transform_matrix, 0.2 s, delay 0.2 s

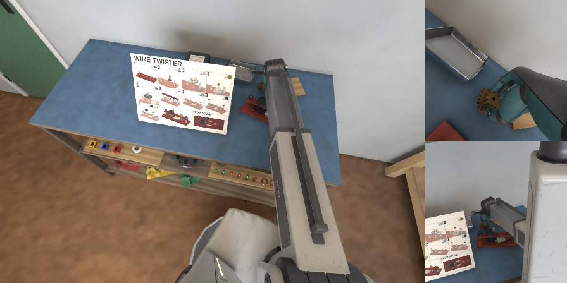R 743 398 893, 0 -1 -100, 96 28 0, 31, tips 14 23 122, 24 71 123, 6 68 122, -8 28 69, -16 30 59. Base. Head 34 63. Camera 6 208 1663, 37 26 -89, 57 -82 0
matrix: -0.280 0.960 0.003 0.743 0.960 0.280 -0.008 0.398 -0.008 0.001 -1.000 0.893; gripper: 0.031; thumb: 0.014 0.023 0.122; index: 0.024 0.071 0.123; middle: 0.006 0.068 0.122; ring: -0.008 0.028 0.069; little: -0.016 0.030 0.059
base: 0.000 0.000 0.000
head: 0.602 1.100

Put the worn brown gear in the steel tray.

matrix: -0.558 0.830 0.004 0.760 0.830 0.558 0.002 0.482 0.000 0.004 -1.000 0.909; gripper: 0.015; thumb: 0.018 0.045 0.116; index: 0.022 0.057 0.120; middle: 0.006 0.059 0.120; ring: -0.008 0.028 0.065; little: -0.016 0.031 0.057
